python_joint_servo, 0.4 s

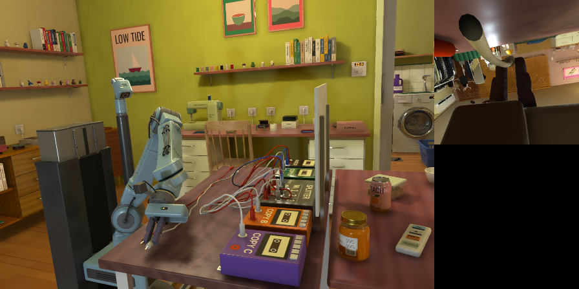R joints -25 26 -75 113 -35 23 -118, 417 -372 37, 9 -80 -59, 99 11 0, 11. Torso joints 174. Base. Camera 853 -972 392, -37 91 -19, 93 36 -7
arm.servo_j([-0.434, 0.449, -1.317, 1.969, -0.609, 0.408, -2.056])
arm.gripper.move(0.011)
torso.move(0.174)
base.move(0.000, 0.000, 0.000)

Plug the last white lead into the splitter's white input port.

arm.servo_j([-0.555, 0.289, -1.265, 1.756, -0.575, 0.966, -2.226])
arm.gripper.move(0.000)
